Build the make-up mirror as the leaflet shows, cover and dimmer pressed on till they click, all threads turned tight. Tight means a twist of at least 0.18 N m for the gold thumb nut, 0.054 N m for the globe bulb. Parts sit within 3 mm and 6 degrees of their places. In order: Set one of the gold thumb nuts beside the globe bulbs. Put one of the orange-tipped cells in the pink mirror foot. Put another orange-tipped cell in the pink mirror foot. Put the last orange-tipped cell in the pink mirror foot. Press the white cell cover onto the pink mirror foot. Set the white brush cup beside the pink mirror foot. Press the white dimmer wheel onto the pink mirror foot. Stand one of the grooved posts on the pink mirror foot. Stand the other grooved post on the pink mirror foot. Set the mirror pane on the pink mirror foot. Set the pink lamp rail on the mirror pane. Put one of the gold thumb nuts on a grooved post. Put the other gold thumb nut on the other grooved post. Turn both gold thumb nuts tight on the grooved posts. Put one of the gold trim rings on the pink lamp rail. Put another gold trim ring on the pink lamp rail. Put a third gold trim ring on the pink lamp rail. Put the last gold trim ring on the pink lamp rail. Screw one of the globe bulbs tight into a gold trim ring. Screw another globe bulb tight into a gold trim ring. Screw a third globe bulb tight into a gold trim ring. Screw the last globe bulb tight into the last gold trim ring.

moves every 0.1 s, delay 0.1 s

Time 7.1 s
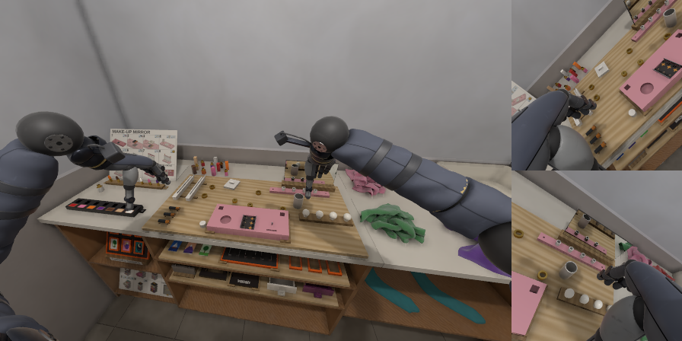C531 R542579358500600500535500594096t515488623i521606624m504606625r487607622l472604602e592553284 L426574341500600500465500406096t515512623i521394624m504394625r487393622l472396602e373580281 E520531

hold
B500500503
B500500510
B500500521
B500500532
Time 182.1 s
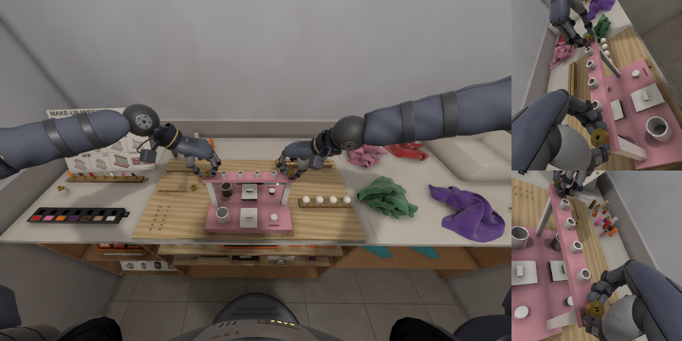C548 R527604338500600500428500570017t515531624i524562624m507565625r490543556l478542551e604514287 L459604339500600500402500482017t516468623i524437625m507435624r490457556l478458551e377546283 E500548

R501500502500533500500e510530510 L501500501500533501500
R502500502501538500500t501509498i499498500 L501500501500537501500
R501500502501545500500m499492497 L500501501500544500500
R499500501500550500500t500507498i499498500 L499501501500550500500
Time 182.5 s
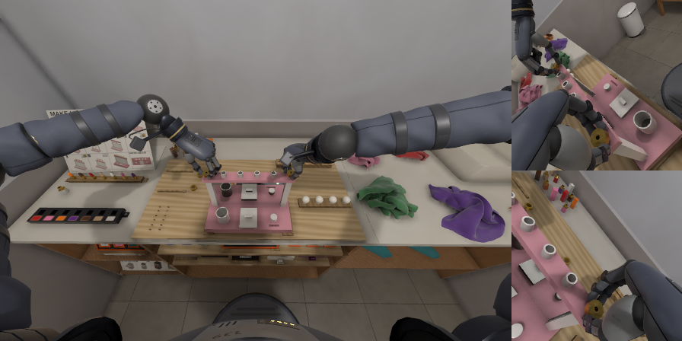C548 R527604338500600500472500596017t516531624i524562625m507564625r490543556l478542551e605522290 L458604339500600500405500532017t516468623i524437625m507435624r490457556l478458551e382550291 E500548

R499500501500552500500t500508498e457494526 L499501501500552500500
R501501501500553500500t500509497i500497499 L500501500500552501500t499490497e539496528
R501500501500552499500t500511497m499492497 L500501500500552501500
R501500500500549499500e459501518 L500500500500549501500e535494519
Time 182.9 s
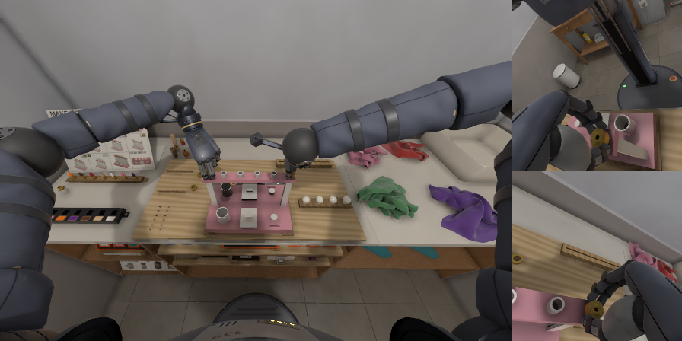C548 R527604339499600500546500589017t516531624i523562624m506564625r490543556l478542551e590521301 L459604339500600500453500588017t515468623i524437625m507435624r490457556l478458551e398551303 E500548

R501500500500541500500t500509498i500499500m500493498 L500500500500541501500e529485514
R500500500500529500500t500508498m500494498 L500500500500529501500e520482508
R500500499500515500500 L500500500500515501500
hold
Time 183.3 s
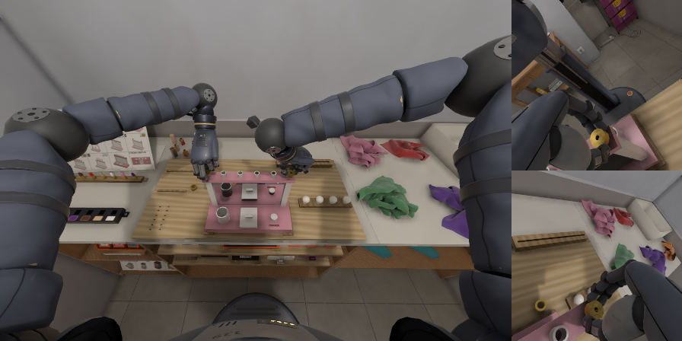C548 R527604339500600500584500553017t515531624i524562625m506564625r490543556l478542551e576522307 L459604339500600500504500600017t515468623i524437625m507435624r490457556l478458551e410546309 E500548

hold
Rt500507498m500495498 Lt500491498i499505499m500504499
Rt500503499i500499500m500498499 Lt500496499i499502499m500502499
R501501501500498500500t500499500i500501500m500501500 L500501500500498500500t500501500i500499500m500499500
R501501500500496500500t500498500i500502500m500502500 L500501500500496500500t500502500i500498500m500498500
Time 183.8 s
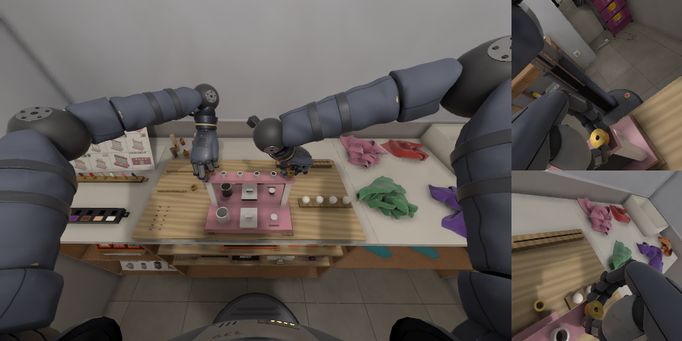C548 R527604339500600501585500553018t515530624i524562625m506564625r490543556l478542551e575522307 L459604339499600500506500600018t515469624i523437625m507435624r490457556l478458551e411546310 E500548

R501500500500487500500t500497500i500504500m500503500 L500500500500487500500t500502500i500497500m500497500e492499496
R500500500500476500500m500503500 L500500500500476500500i500498500m500498500
R500500499500466500500 L500499499501466500500e478499489
R500500498500462500500t500499500 L500499498501462499500t500502500i500499500m500501500r500501502l500501501
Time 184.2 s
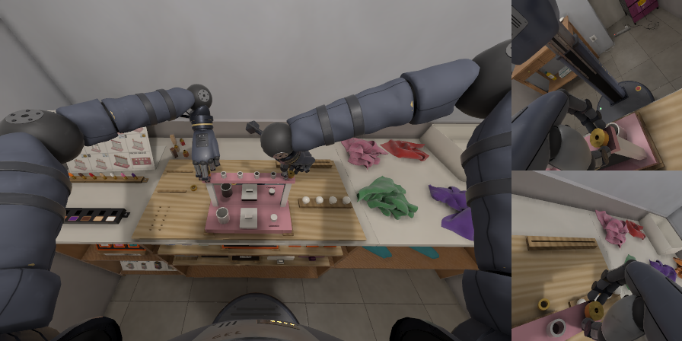C548 R527604339500600500569500572025t515527624i524566625m506567625r490543556l478542551e579522306 L458604339499600500480500598023t515471624i523434625m507432624r490457556l478458551e408546308 E500548

R500499499500465500500e528498486 L500498499500466499500
R500499500500473500500 L500499500500473499500l500501501
R500500500500485500500i500501500r500499502l500499501 L500500500500484500500r500500502l501500501
Rr500498503l501498503 Lm500499500l501500502
